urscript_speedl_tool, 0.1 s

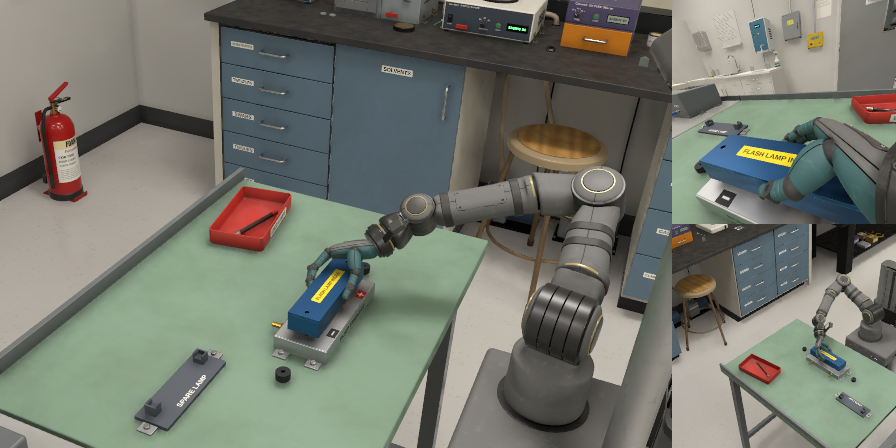R 25 774 1105, -32 59 -74, -92 0 40, 52, tips 12 7 105, 17 71 105, 3 71 105. Base. Camera 842, 3 50 86, 100 -5 0

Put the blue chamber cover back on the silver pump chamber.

speedl(in_tool([-0.020, -0.001, 0.015, 0.00, 0.00, 0.00]), a=5)
rq_move(137)
set_thumb([0.000, 0.000, 0.000])
set_index([0.000, 0.000, 0.000])
set_middle([0.000, 0.000, 0.000])
set_base([0.000, 0.000, 0.00])
